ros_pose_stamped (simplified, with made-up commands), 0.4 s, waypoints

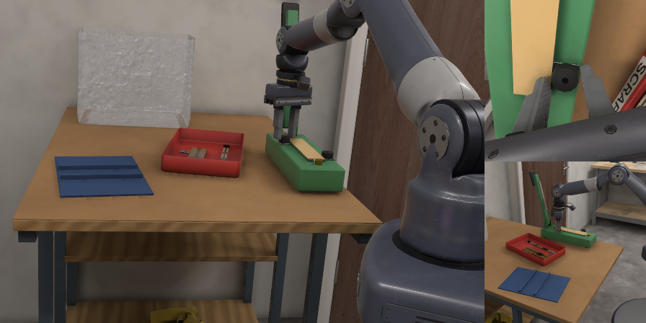R 458 -483 84, 0 0 -100, 58 81 0, 34. Base. Camera 93 932 402, 30 -92 -26, -94 -33 8
pose: {position: {x: 0.4578, y: -0.4830, z: 0.0842}, orientation: {x: -0.307, y: -0.952, z: 0.001, w: 0.001}}
gripper: {position: 0.0338}
base: {forward: 0.0000, left: 0.0000, turn_left: 0.000}

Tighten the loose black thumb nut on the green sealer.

pose: {position: {x: 0.4579, y: -0.4824, z: 0.0845}, orientation: {x: 0.169, y: -0.986, z: 0.001, w: 0.001}}
base: {forward: -0.0001, left: -0.0001, turn_left: 0.000}
